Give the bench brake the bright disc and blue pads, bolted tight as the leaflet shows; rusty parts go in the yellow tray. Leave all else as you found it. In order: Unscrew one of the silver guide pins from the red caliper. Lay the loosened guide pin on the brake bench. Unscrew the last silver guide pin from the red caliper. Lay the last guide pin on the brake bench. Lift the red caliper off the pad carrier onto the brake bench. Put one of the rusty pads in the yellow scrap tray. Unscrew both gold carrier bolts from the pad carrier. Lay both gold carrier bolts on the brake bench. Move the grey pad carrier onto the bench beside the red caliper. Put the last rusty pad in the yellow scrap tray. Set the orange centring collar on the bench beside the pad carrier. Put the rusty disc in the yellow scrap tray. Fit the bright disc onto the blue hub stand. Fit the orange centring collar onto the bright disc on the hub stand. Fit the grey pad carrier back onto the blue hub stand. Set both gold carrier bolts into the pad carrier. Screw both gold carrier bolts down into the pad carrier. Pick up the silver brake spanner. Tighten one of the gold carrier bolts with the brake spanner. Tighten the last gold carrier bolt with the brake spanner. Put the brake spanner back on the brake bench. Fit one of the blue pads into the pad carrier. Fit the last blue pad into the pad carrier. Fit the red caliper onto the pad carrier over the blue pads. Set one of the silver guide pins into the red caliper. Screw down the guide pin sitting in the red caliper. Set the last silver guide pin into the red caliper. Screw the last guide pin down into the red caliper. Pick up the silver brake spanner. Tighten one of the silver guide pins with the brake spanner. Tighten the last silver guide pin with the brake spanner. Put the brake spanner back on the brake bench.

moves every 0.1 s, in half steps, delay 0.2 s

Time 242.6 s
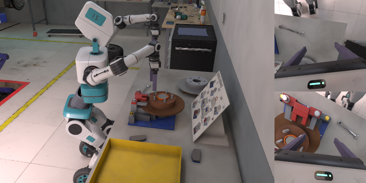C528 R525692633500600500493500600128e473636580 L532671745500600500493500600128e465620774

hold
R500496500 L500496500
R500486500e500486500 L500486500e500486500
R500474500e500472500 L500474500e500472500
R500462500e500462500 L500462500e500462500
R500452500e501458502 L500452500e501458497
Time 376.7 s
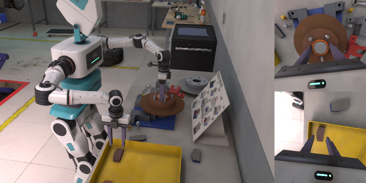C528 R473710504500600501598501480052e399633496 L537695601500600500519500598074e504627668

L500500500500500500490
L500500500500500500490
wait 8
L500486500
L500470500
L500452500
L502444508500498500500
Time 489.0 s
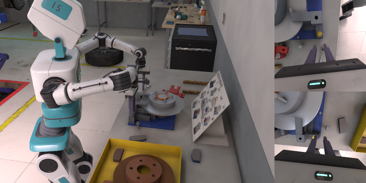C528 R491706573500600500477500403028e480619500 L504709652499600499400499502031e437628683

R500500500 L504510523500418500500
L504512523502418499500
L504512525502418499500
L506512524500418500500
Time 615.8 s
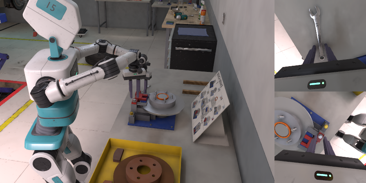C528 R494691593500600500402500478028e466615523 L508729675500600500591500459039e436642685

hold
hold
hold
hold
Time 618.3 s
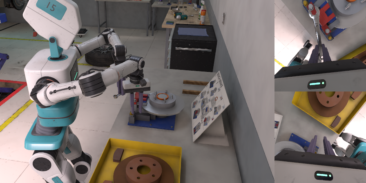C528 R497678530500600500402500478028e456607467 L474684586501600501575500434016e453617661

L468540417499510498500
L485550456498508501500
L497548486
L500528500
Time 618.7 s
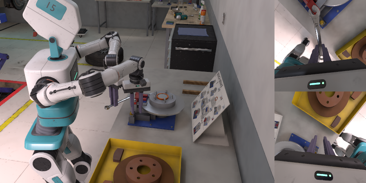C528 R497678530500600500402500478028e456607467 L465690564501600501569500428016e461616640

L501508502499500498500
L501500502
hold
L501500502
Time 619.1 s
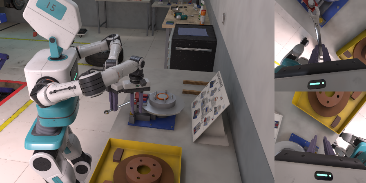C528 R497678531500600500402500478028e456607467 L465695564501600499568499427016e463619639

L506508506503502501500
L511514512
L514510517
L516502521
L515498524
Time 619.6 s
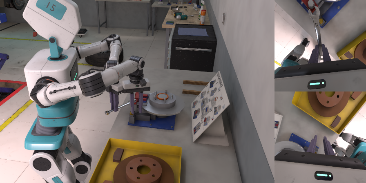C528 R497678530500600500402500478028e456607467 L467697565500600500568500426016e463620639

L512498526502504499500
L491500537502524499500
L470500549502546499500
L467500561502554499500
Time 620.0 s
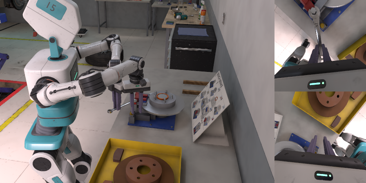C528 R497678531500600500402500478028e456607467 L470697570500600501567500426016e462621644

L472498565503556501500
L479498571503556501500
L486500574504556500500
L495500578504556500500
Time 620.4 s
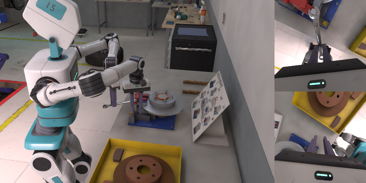C528 R497678530500600500402500478028e456607467 L463697581501600499534499406016e458622656

L502500579504556500500e458504564
L512500580504556498500
L519500581505556497500
L530500579507558496500
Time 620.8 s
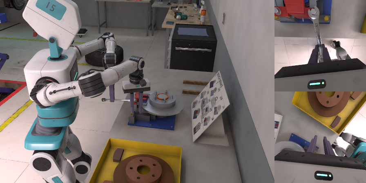C528 R497678530500600500402500478028e456607467 L461697594500600498492498400016e449625670

L539500579507558496500
L548500576507558496500
L555500572506558494500
L565502565506558494500
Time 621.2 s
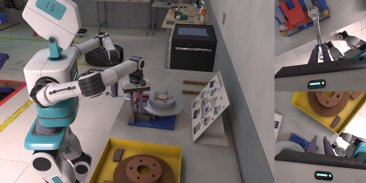C528 R497678530500600500402500478028e456607467 L464697608499600497452497413016e440628681

L572500561505558493500
L583500555507558492500e500496500
L585500547506556490500
L568500533505536488500
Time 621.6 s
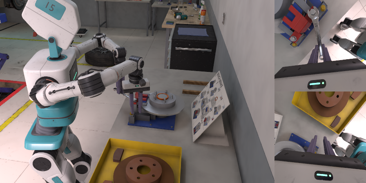C528 R497678530500600500402501478028e456607467 L473697619497600497420496440016e436631685

hold
hold
hold
L526498511505500488500
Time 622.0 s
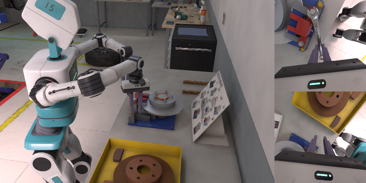C528 R496678530501600500402501478028e456607467 L479697623496600497408495461017e437631684

L515498508505494488500
L505498502504490491500
L496498500503490494500
L489498506
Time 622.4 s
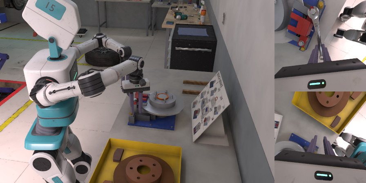C528 R497678530500600500402500478028e456607467 L479697623497600498408497460016e436630685

L484498513
L490498510
L497498504500498500500
hold
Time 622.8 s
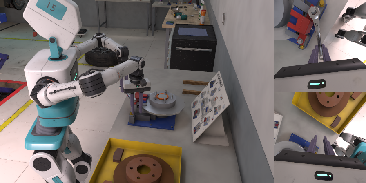C528 R497678531500600500402500478028e456607467 L477697624501600500410501456016e434630686

hold
L491500512
L480496522499496498500
L477476520499486498500
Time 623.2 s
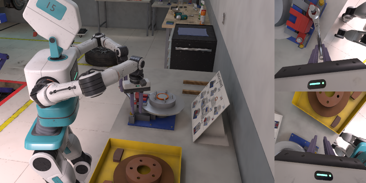C528 R497678530500600500402500478028e456607467 L476697625501600500411501455016e434630686

L475458509498472501500
L471460497499450503500
L467474490501430502500e492480502
L465490490500422500500
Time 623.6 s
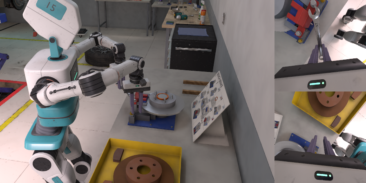C528 R497678531500600500402500478028e456607467 L472692628501600500416501445016e428629690

L464504488500420500500
L464518488498418501500
L466524489498424501500
L480516493498454501500
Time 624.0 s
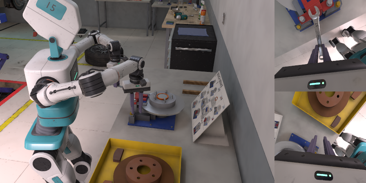C528 R497678531500600500402500478028e456607467 L464690626501600501458501409016e426627691

L494504497500484500500
L500500500
hold
hold
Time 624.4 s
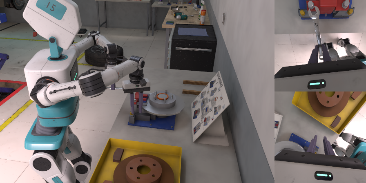C528 R497678531500600500402500478028e456607467 L460693625500600500493500400016e425628691

L503508501
L506516503
L509518504
L511516503
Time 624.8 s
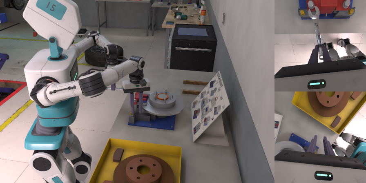C528 R497678531500600500402500478028e456607467 L460694625500600501493501400016e425628691

L515508503
L523502504
L528500505
L528500510500502500500e504494498
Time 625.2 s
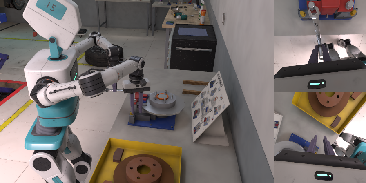C528 R497678531500600500402500478028e456607467 L463697625500600500492500400016e426630691

L520498532499522498500e483498507
L512498555499544498500e460508522
L520498566501554497500e458512523
L527498567503556496500e467510515
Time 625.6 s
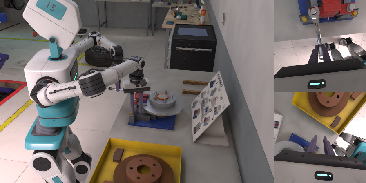C528 R497678530500600500402500478028e456607467 L467697630499600499480499402016e426630691

L535498565503556496500e476506511
L543498563503556496500e490500503
L550498559503556496500
L557498555504556495500
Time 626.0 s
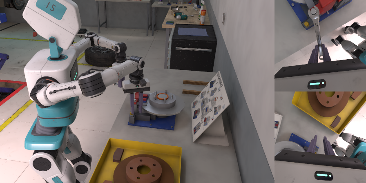C528 R497678530500600500402500478028e456607467 L473697643499600498441498419016e418632695

L565498549503556494500
L571498543503556494500
L576498536503556494500
L582498528502558492500
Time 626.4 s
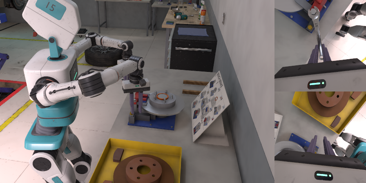C528 R497678530500600500402500478028e456607467 L483697653498600498413497450016e420632694

L587498521502558492500
L591498512502558492500
L594498501501560490500
L596496493502560487500
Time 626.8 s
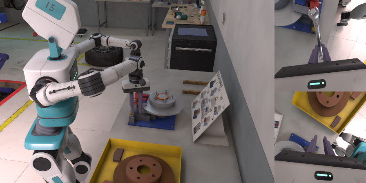C528 R497678531501600500402501478028e456607467 L495697657495600499401495489016e429632690

L595496482501560486500e551488456
L591496475500558487500e550494454
L572496477500540487500e531496469
Le512498489
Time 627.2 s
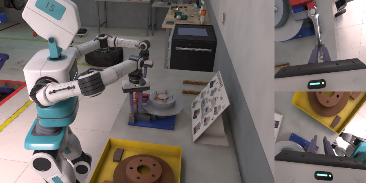C528 R496678531501600500402501478028e456607468 L509698657494600500405495530016e440631681

hold
R505504497 L539494483
R506504499 L536494487
R506504499 L526494490497502486500
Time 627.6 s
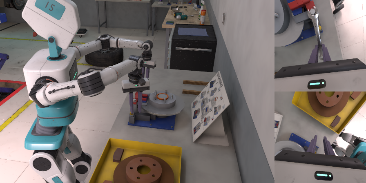C528 R496678531501600500402501478028e456607468 L511698656494600501408494538016e444631677

L516496496497498486500
L506496499498494488500
L497496504500490491500
L498496513
